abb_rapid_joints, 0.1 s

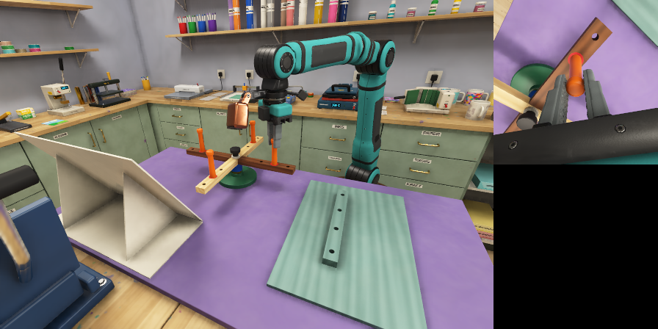R joints 17 6 85 1 88 14, 693 -192 161, 0 1 -100, 51 86 1, 19. Camera 1284 119 440, -72 -51 -47, -56 83 -5
MoveAbsJ [17.1,6.1,85.4,0.5,88.3,13.6], vmax, fine, tool0;
g_MoveTo 19.5;

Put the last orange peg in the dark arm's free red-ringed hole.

MoveAbsJ [17.1,6.2,85.3,0.6,88.4,13.7], vmax, fine, tool0;
g_MoveTo 30.4;
